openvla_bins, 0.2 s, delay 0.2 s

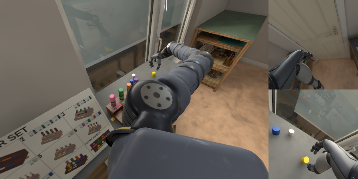R 160 -174 906, -1 70 72, -64 -56 53, 39, tips 15 19 125, 24 74 125, 6 73 126, -10 40 66, -21 39 60. L -452 322 -106, 0 69 72, 97 16 -16, 96, tips 15 12 123, 21 -106 124, 4 -106 125, -13 -107 122, -28 -104 102. Base. Head -77 46. Camera 623, 0 -69 -72

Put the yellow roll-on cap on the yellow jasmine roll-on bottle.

128 130 131 127 129 130 104 128 128 128 128 128 128 128 128 128 128 128 128 128 128 128 128 128 128 128 128 128 255 128 128 128 128 128 128 128 128 128 128 128 128 128 128 128 128 128 128 128 128
